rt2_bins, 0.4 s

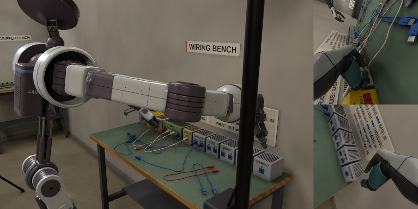R 762 -582 205, 21 -33 -92, 83 56 -1, 14, tips 22 34 153, 23 82 155, 9 54 93. L 768 270 42, 57 -3 -82, 0 100 -4, 2, tips 24 -42 133, 27 -74 135, 9 -56 79. Base. Camera -370 -1276 739, 58 77 -27, 80 -60 -2

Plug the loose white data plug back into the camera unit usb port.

0 128 128 128 128 128 128 223 128 128 128 128 128 128 128 128 128 134 127 128 128 128 128 255 128 126 127 128 130 127 128 128 127 128 128 128
